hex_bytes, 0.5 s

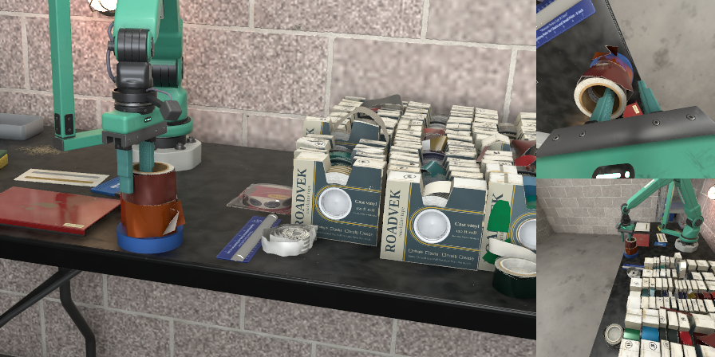R -201 394 1190, 0 100 -1, -46 0 -89, 42. Camera 512, 1 31 95, 100 -3 0

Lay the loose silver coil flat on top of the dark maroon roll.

9BE6DA6308077EA6083AE
